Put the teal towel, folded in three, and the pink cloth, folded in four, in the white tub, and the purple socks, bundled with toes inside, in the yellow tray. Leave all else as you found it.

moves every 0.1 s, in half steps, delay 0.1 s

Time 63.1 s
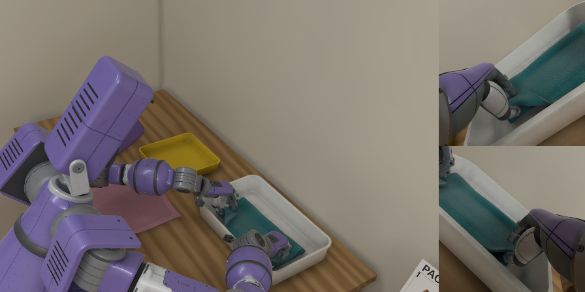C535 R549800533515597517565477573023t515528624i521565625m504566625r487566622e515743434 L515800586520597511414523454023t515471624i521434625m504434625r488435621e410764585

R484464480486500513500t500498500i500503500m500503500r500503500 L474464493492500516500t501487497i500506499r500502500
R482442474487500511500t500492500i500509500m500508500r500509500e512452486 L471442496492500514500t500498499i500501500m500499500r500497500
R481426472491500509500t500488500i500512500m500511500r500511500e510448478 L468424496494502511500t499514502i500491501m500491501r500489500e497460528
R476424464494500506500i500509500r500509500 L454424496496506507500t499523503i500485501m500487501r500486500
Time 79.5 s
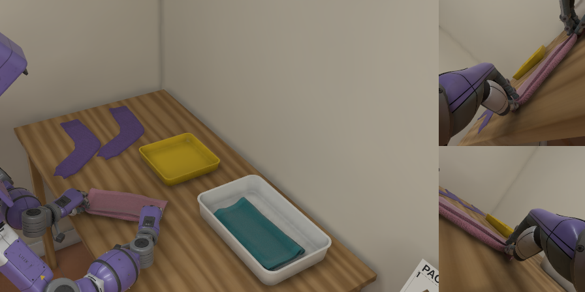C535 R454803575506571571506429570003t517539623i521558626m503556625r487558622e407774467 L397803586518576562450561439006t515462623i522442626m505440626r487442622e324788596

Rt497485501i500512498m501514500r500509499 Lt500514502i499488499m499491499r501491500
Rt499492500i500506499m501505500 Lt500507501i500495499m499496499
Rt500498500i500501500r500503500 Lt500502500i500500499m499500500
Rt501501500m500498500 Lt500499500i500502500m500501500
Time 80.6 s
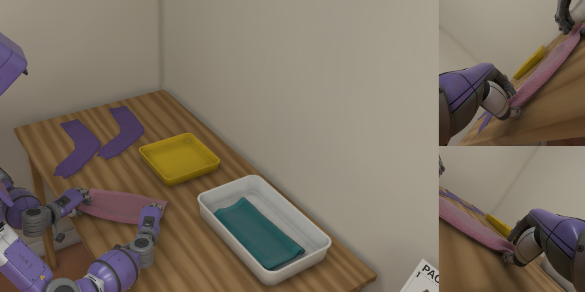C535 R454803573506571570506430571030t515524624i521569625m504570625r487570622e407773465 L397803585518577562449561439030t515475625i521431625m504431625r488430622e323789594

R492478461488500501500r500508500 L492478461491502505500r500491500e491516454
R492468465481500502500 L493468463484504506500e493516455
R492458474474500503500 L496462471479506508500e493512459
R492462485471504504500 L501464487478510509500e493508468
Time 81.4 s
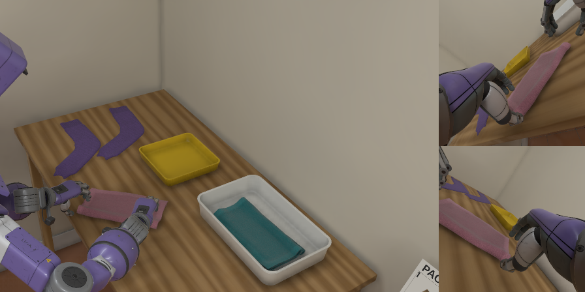C535 R450792564507588547517453586052t515513624i521580625m504580625r487581622e422744452 L397792577515591540434539435052t515487625i521420625m504420625r488419622e320793582

R480502515493522510500e489534506 L521500521492526507500
R480502519492530512500e477558511 L526502525492530507500
R481502517492536512500 L531502528491534509500
R481502517493536510500 L532502531491536509500
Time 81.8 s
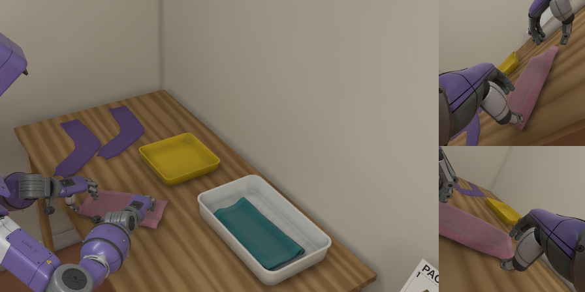C535 R445793567508591541536459584052t515513624i521580625m504580625r487581622e418754455 L403793582516593532420531449052t515487625i521420625m504420625r488419622e319791591

R481504517493534510500 L530502530491534509500
R478502518492534512500 L531504528490534511500
R478502518490534511500 L531504528490536511500
R478504518490534511500 L531502528489536510500
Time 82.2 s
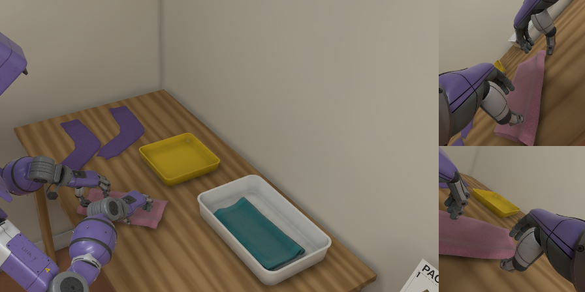C535 R441793571509594533560468573052t515513624i521580625m504580625r487581622e414765463 L410793587515597521407521470052t515487625i521420625m504420625r488419622e320786601

R479504517490534511500 L530504530489534510500
R479504517490534511500 L532504531491534509500
R478504518490532511500 L531504528491536509500
R478502518490532511500e493522565 L531502528489536510500
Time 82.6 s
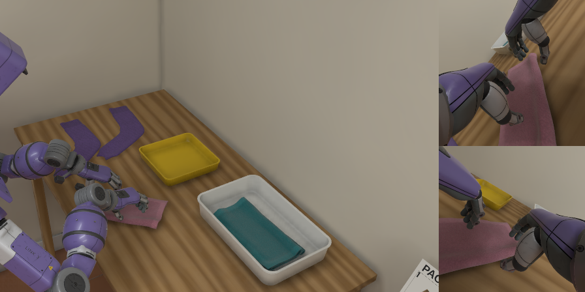C535 R436794574509596525579478557052t515513624i521580625m504580625r487581622e412772476 L416794593512599511401513494052t515487625i521420625m504420625r488419622e323780611

R478502518490534511500e493518567 L533502529489534510500
R478504518490534511500e487516569 L533504529490534511500
R478504518490532511500e485514568 L532504526491536509500
R479504517490532511500e484512567 L533502529489536508500
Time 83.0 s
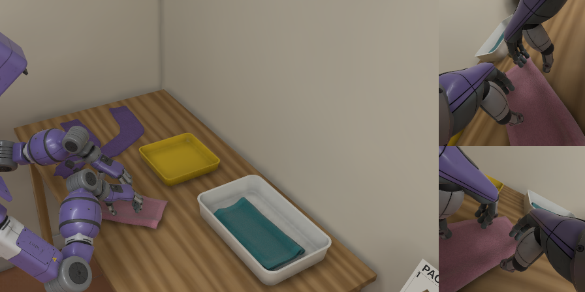C535 R431795578505598517593489536052t515513624i521580625m504580625r487581622e409776491 L423795599505600501402505520052t515487625i521420625m504420625r488419622e330773617

R480504515491532509500e484508563 L532502526489532508500
R482502516493530510500e484502561 L530502525491530509500
R485502513494522508500e489498546 L522504519494524508500
R489502508495516506500e499492530 L515502511496518505500
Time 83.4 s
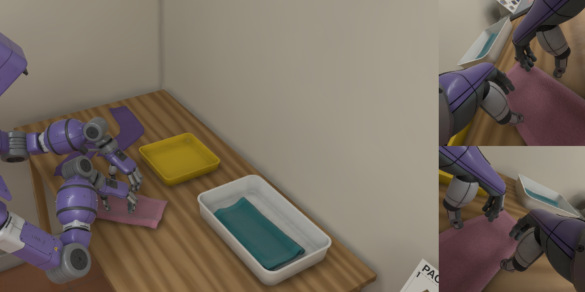C535 R427795581500600510599498513052t515513624i521580625m504580625r487581622e406777503 L430795605497600493410501544052t515487625i521420625m504420625r488419622e340765619

R494500504 L506500505
L502500501500502500500
R500500500500500500500 L500500500
hold
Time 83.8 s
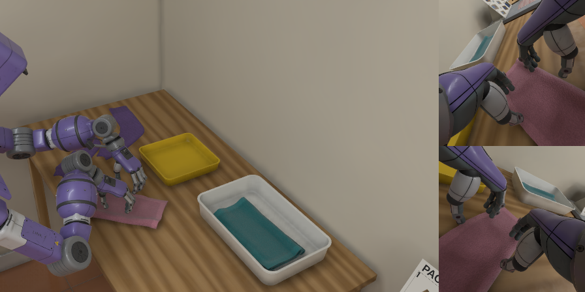C535 R426795581499600508600500509052t515513624i521580625m504580625r487581622e406776505 L431795606496600492412500548052t515487625i521420625m504420625r488419622e342764619

R500502500
R501510503 L501510498
R504522506 L502522496
R506536507 L503536495
R506544507 L502544496
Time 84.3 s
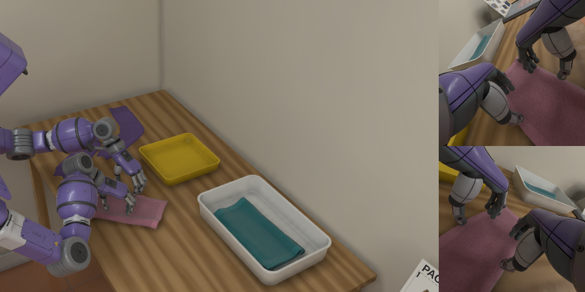C535 R426800583499600508600500509052t515513624i521580625m504580625r487581622e405777505 L431800605496600492412500548052t515487625i521420625m504420625r488419622e341766617

R503538504 L503538499
R502524501 L502524501
R500512500 L500512500
hold
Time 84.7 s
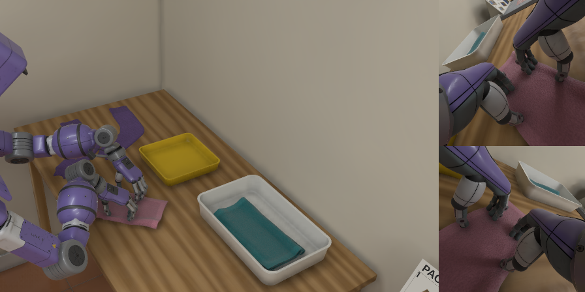C535 R427805583500600509600499509052t516513624i521580625m504580625r487580622e404778504 L432805605496600492412501548052t515487625i521420625m504420625r488419622e341767616

Rt499500500 L500506500
Rt499505500i500496500m500496500r500495500 Lt500494500i500504501m500504501r500505500
Rt499506500i500495500 Li500505500
Rm500496500r500495500 Lt500494500i500505500r500505500
Rt500505500i500495500m500496500r500495500 Lt500495500i500506500m500505500r500505500
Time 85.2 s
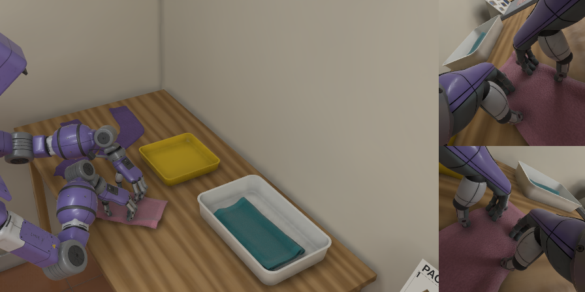C535 R427805583500600509600499509045t515517624i521577625m504577625r487576622e404778504 L432805605497600492412501548044t515482625i521424625m504422625r488424622e341767616

Rt500504500i500495500m500496500r500495500 Lt500495500i500505500m500505500r500505500
Rt500504500r500495500 Lt500495500i500505500m500505500r500506500
Rt500504500i500495500m500496501r500495500 Lt500495500i500506500m500505500r500506500
Rt500505500i500495500m500496501r500495500 Lt500495500i500506500m500505500r500506500
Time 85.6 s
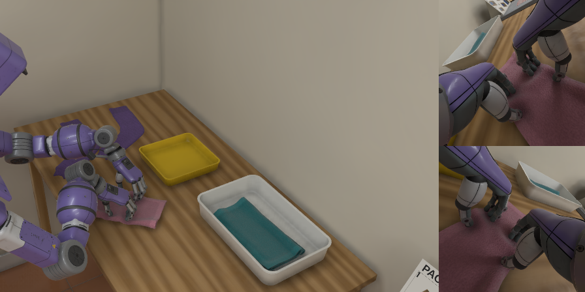C535 R427805583500600509600499509040t515519624i521573625m504574625r487572622e404778504 L432805605497600492412501548036t515479625i521429626m504426625r488430622e341767616

Ri500495500r500494500 Lt500494500i500506500m500505500r500506500
Rt500505500i500495500m500495500r500494500 Lt500494499i500507499m500505500r500506500
Rt500505500i500494500m499495500r500494500 Lt500493499i500507499m500505500r500506500
Rt500505500i500494500m499495500r500494500 Lt500494499i500507499m500505500r500506500
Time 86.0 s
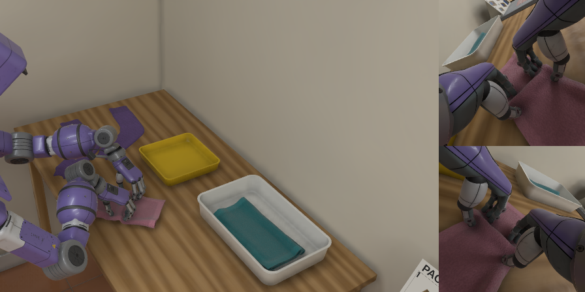C535 R427805583500600509600499509032t515523625i521569626m505570625r487565622e404778504 L432805604497600492412501548025t515473624i521435626m504431625r488437622e341767616

Rt500506500i500494500m499495500r500494500 Li500506500m500505500r500506500
Rt500506500i500493500m500495500r500494499 Lt500496500i500505500m499505500r500506499
Rt500507500i500492500m500494500r500494499 Lt500496500i500506500m499505500r500506499
Rt500507499i500492499r500494500 Lt500496500i500507499m499505500r500506500
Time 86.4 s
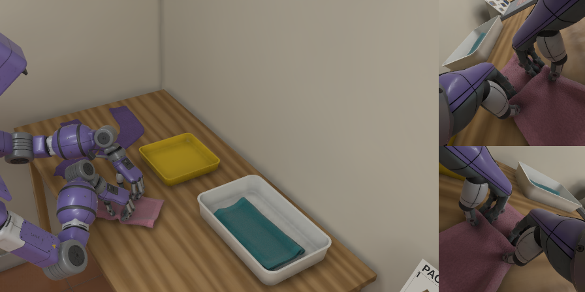C535 R427805583500600509600499509023t515527625i521563626m504566626r487559622e404778504 L432805604497600492412501548017t515469624i522439626m504435625r488444621e341767616

Rt500508499i500491499m500494499r500495500 Lt500495500i499508499m500505500r500505500
Rt500508499i500491499m500494499r500495500 Lt500494500i499508499m500506500r500505500
Rm500494499r500494500 Lt500494500i499508499m500506500r500506500
Rt500507500i499491499m500495500r500495500 Lt500492500i500504499m500506500
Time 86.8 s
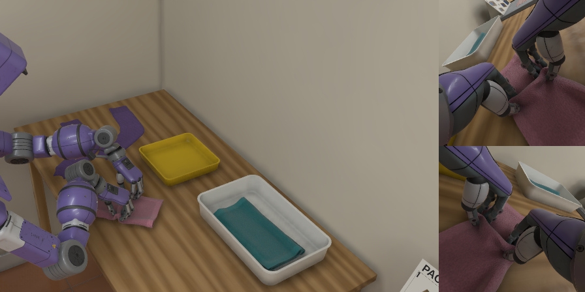C535 R427805583500600509600499509013t516531625i522557627m504562625r487552622e404778504 L432805604497600492412501548011t515467625i521443627m504439626r488450622e341767616

Rt499502500i499496499m500495500r500495500 Lt500496499m500507499
Rt499502499m500494500 Lt500492498i499507498m500503499r500499499
Rt500508498i499494498m500498499r500500499 Lt502476491i498517494m500508496r500500499
Rt501524492i499484494m500494497r500501500 Lt504463483i498525490m501511494
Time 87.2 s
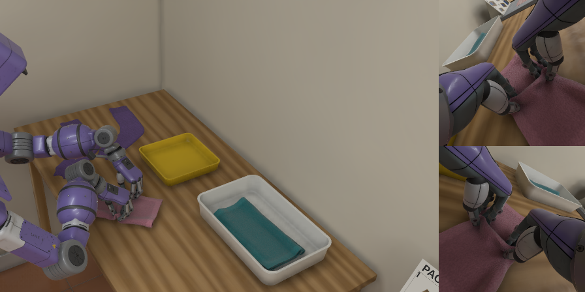C535 R427805583500600509600499509011t515531625i521556627m504559626r487548622e404778504 L432805604497600492412501548007t515465625i521444627m504442626r488452621e341767616

Rt504537484i498476490m500491495 Lt505458478i498528487m501513494
Rt505541479i497473487m500488494
hold
Ri497473487r500499500
